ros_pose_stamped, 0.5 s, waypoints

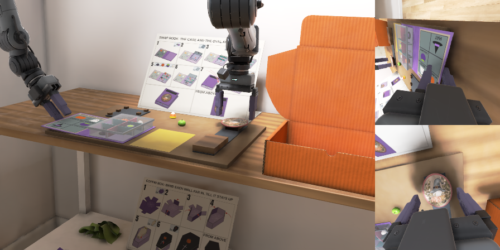R 379 -187 62, 0 0 -100, 0 -100 0, 94. L 180 308 33, 0 -71 -71, 0 71 -71, 29. Base. Camera -810 -559 376, 88 39 -28, 42 -91 3
right_pose: {position: {x: 0.3794, y: -0.1865, z: 0.0624}, orientation: {x: 1.000, y: -0.001, z: 0.001, w: 0.002}}
right_gripper: {position: 0.0940}
left_pose: {position: {x: 0.1801, y: 0.3081, z: 0.0327}, orientation: {x: 0.000, y: 0.924, z: -0.382, w: 0.001}}
left_gripper: {position: 0.0291}
base: {forward: 0.0000, left: 0.0000, turn_left: 0.000}

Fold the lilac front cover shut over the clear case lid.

left_pose: {position: {x: 0.1797, y: 0.2888, z: 0.0875}, orientation: {x: -0.001, y: 0.944, z: -0.330, w: 0.000}}
left_gripper: {position: 0.0290}
